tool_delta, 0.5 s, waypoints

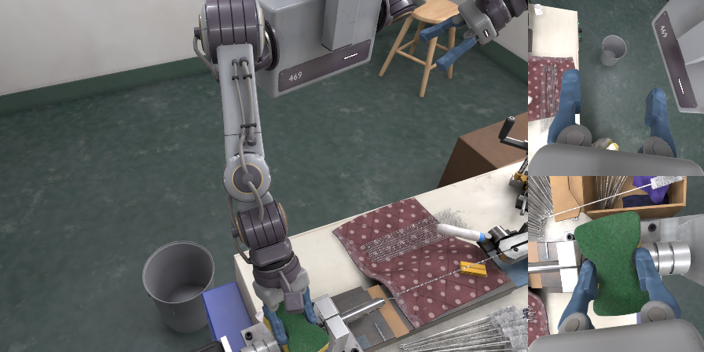R 44 624 288, 28 86 -44, -84 0 -54, 38. L 307 391 699, -76 65 -3, -12 -9 99, 72. Base. Camera 1512, 0 72 70, 100 0 0

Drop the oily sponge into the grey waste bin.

R486502493500500500498 L500500500 B500500500
